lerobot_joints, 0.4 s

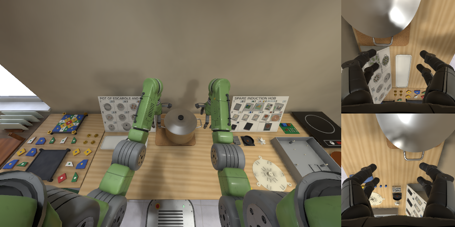R joints 4 4 72 41 110 159 107, 554 -227 252, 0 0 -100, 100 -1 0, 94, tips 18 -55 147, 18 55 147, -18 54 147, -18 -55 147. L joints -14 8 70 38 113 155 127, 557 84 253, 1 0 -100, -100 1 -1, 95, tips 18 55 146, 18 -56 146, -18 -55 147, -18 54 147. Torso joints 846. Base. Head 0 49. Camera 112 -1 830, 65 0 -76, 0 -100 0
{"right_j1.pos": 3.5, "right_j2.pos": 3.8, "right_j3.pos": 72.3, "right_j4.pos": 40.9, "right_j5.pos": 110.4, "right_j6.pos": 159.1, "right_j7.pos": 107.2, "right_grip.pos": 74, "right_thumb_x.pos": 18.0, "right_thumb_y.pos": -55.0, "right_thumb_z.pos": 146.8, "right_index_x.pos": 18.4, "right_index_y.pos": 54.6, "right_index_z.pos": 146.6, "right_middle_x.pos": -18.4, "right_middle_y.pos": 54.4, "right_middle_z.pos": 146.8, "right_ring_x.pos": -18.4, "right_ring_y.pos": -54.7, "right_ring_z.pos": 146.8, "left_j1.pos": -13.6, "left_j2.pos": 7.9, "left_j3.pos": 69.7, "left_j4.pos": 38.3, "left_j5.pos": 113.5, "left_j6.pos": 155.1, "left_j7.pos": 126.6, "left_grip.pos": 76, "left_thumb_x.pos": 18.2, "left_thumb_y.pos": 55.5, "left_thumb_z.pos": 146.4, "left_index_x.pos": 18.4, "left_index_y.pos": -55.8, "left_index_z.pos": 146.2, "left_middle_x.pos": -18.4, "left_middle_y.pos": -54.9, "left_middle_z.pos": 146.8, "left_ring_x.pos": -18.4, "left_ring_y.pos": 54.4, "left_ring_z.pos": 146.9, "t1.pos": 846.4, "forward.pos": 0.0, "left.pos": 0.0, "turn_left.pos": 0.0, "pan.pos": 0.0, "tilt.pos": 49.3}

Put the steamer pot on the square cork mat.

{"done": true}
